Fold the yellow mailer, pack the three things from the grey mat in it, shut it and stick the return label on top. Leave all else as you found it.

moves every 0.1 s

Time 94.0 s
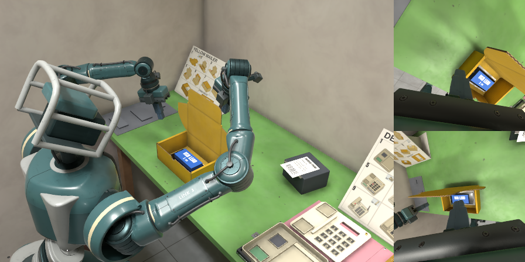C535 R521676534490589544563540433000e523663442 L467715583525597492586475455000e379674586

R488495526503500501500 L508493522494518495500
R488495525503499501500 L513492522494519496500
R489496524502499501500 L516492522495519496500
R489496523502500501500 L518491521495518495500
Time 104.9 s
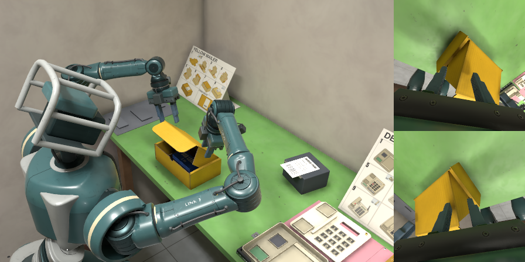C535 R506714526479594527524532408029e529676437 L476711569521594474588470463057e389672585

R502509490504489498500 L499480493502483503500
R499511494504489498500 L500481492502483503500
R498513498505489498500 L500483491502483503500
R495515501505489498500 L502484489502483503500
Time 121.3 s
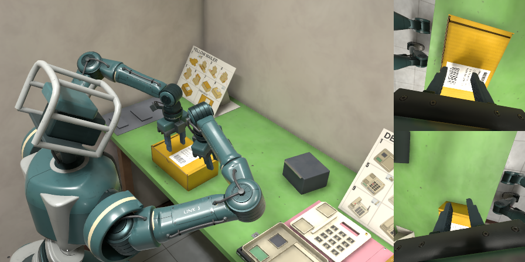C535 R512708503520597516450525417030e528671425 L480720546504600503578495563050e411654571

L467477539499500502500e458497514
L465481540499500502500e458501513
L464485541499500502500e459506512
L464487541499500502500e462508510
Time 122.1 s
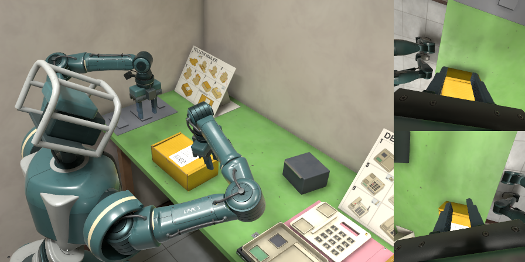C535 R512708504520597516450525417030e528671425 L453707578500600499578501563050e379659580

hold
hold
hold
hold
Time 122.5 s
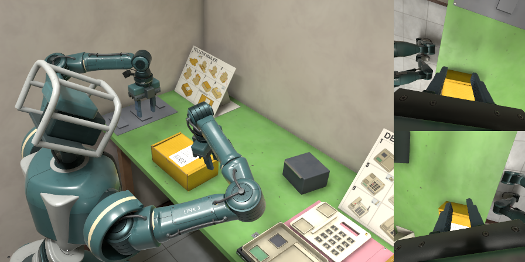C535 R512708503520597516450525417030e528671425 L453707578499600500578501563050e378659580

hold
hold
hold
hold
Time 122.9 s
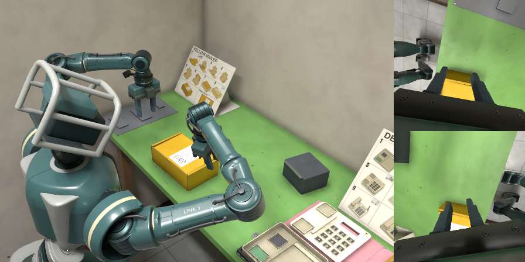C535 R512708503520597516450525417030e528671425 L453707578499600500578501563050e378659580

hold
hold
hold
hold
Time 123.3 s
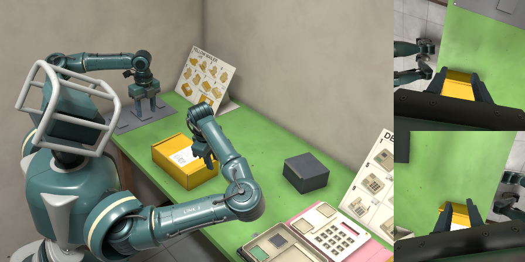C535 R512708503520597516450525417030e528671425 L453707578499600500578501563050e378659580

done
